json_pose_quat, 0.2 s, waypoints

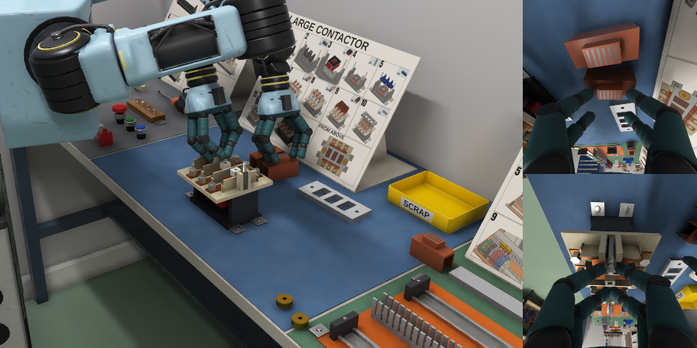R 338 -68 113, 11 -39 -91, 95 33 -3, 10, tips 18 -12 131, 19 14 131, -19 5 128, -19 -6 127. L 499 -5 60, 3 -37 -93, 99 10 0, 43, tips 19 29 131, 19 -30 131, -19 -30 131, -19 29 131. Base. Camera 9 -1178 681, 31 83 -47, 94 -34 3
{"right": {"position": [0.338, -0.068, 0.113], "rotation": [0.163, 0.565, 0.798, -0.132], "gripper": 0.010, "thumb": [0.018, -0.012, 0.131], "index": [0.019, 0.014, 0.131], "middle": [-0.019, 0.005, 0.128], "ring": [-0.019, -0.006, 0.127]}, "left": {"position": [0.499, -0.005, 0.060], "rotation": [0.140, 0.658, 0.729, -0.129], "gripper": 0.043, "thumb": [0.019, 0.029, 0.131], "index": [0.019, -0.030, 0.131], "middle": [-0.019, -0.030, 0.131], "ring": [-0.019, 0.029, 0.131]}, "base": [0.000, 0.000, 0.000]}

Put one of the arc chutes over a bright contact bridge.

{"right": {"position": [0.338, -0.068, 0.112], "rotation": [0.163, 0.565, 0.798, -0.133], "gripper": 0.000, "thumb": [0.018, -0.013, 0.130], "index": [0.019, 0.014, 0.130], "middle": [-0.019, 0.006, 0.127]}, "left": {"position": [0.499, -0.006, 0.059], "gripper": 0.015, "thumb": [0.019, 0.016, 0.131], "index": [0.019, -0.017, 0.131], "middle": [-0.019, -0.017, 0.131], "ring": [-0.019, 0.017, 0.131]}}
